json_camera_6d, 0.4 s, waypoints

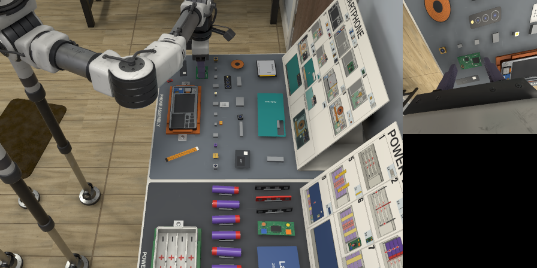R 1 -207 1310, 3 61 79, -1 79 -61, 62. Base. Camera 936, -4 -61 -79
{"arm": {"position": [0.001, -0.207, 1.310], "rotation": [0.999, -0.014, -0.029, -0.006, 0.790, -0.613], "gripper": 0.062}, "base": [0.000, 0.000, 0.000]}

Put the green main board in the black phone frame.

{"arm": {"position": [0.001, -0.196, 1.325], "rotation": [0.999, -0.017, -0.033, -0.007, 0.786, -0.619], "gripper": 0.062}, "base": [0.000, 0.000, 0.000]}
